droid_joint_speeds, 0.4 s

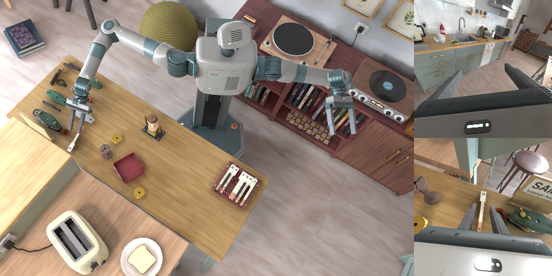R joints 100 128 -111 109 -104 37 5, 310 -782 79, 64 -23 -73, -34 -94 0, 40. L joints -18 71 72 141 70 -83 -122, 449 533 451, 94 12 -32, 23 -91 35, 128. Torso joints 732. Base. Camera 1186 -225 1945, -41 8 -91, 0 100 8

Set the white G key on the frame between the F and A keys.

[0.00, -0.01, -0.05, -0.02, -0.02, -0.05, 0.00, 0.69, 0.00, 0.01, 0.00, 0.00, 0.00, 0.00, 0.00, 0.00, -0.002, 0.000, 0.000, 0.000]
